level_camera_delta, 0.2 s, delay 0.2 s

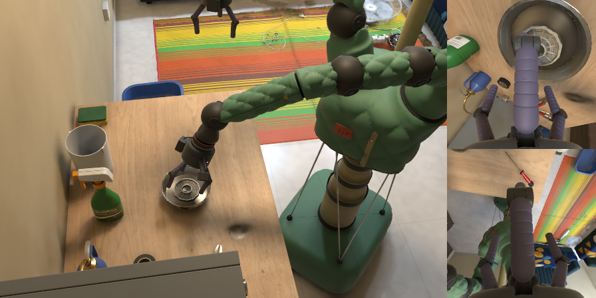R -7 812 1074, 0 100 0, -78 0 63, 102. L -100 1124 762, -38 88 -28, 70 47 54, 102. Camera 1203, 1 78 62, 100 -1 0

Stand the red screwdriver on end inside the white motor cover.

R503614525500515500460 L565436484500500500500
